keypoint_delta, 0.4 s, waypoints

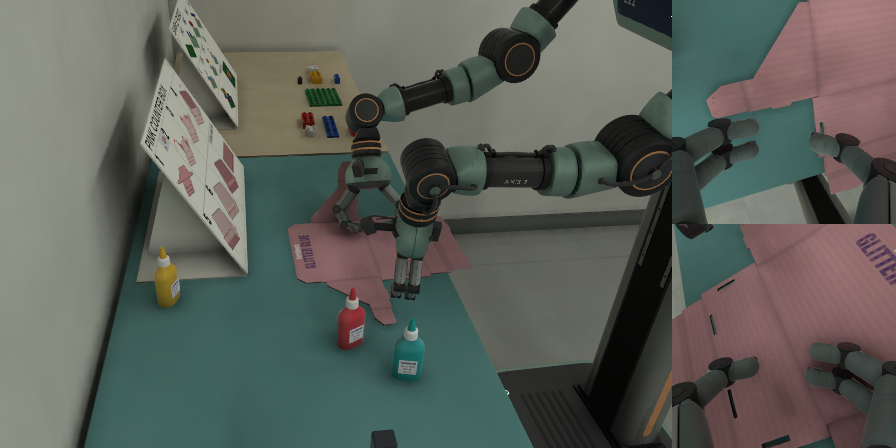R 90 660 1019, 8 81 -58, -96 23 18, 42, tips 0 -31 129, 12 30 131, -12 26 127. L 130 633 838, -6 98 20, 7 -20 98, 44, tips 0 31 130, 12 -29 130, -12 -30 130. Base. Camera 1525, 2 53 85, 100 -3 0

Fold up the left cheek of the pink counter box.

R513508517508498499501503501t500500501i500500500m500507506 L496512482503510482535499473t500500500i500500500m500500500 B500500500
